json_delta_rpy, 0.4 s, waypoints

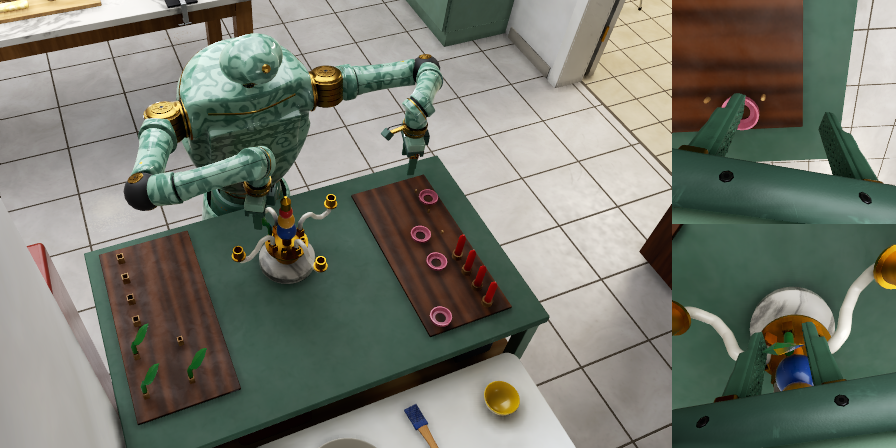R 492 -90 174, -1 0 -100, -88 48 0, 34. L 394 398 123, 0 0 -100, -96 27 0, 70. Base. Camera 1548 -370 1509, -57 27 -78, 38 92 4

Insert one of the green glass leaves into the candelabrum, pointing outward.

{"right": {"position": {"x": 0.1, "y": 0.2, "z": -1.0}, "grip": 0.42}, "base": {"forward": 0.1, "left": -0.2, "turn_left": 0.0}}
